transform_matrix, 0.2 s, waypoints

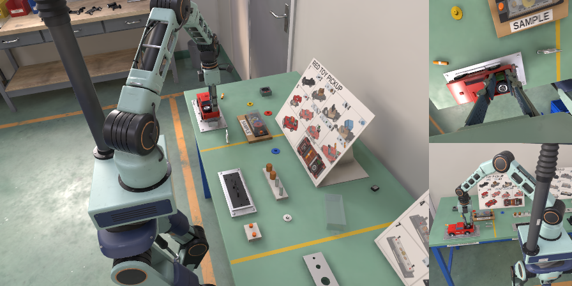R 316 488 81, 0 0 -100, 0 -100 0, 28. Base. Camera 148 -687 835, 10 77 -63, 98 -20 -9
matrix: 1.000 -0.002 0.002 0.316 -0.002 -1.000 -0.003 0.488 0.002 0.003 -1.000 0.081; gripper: 0.028
base: 0.000 0.000 0.000

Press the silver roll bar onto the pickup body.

gripper: 0.036
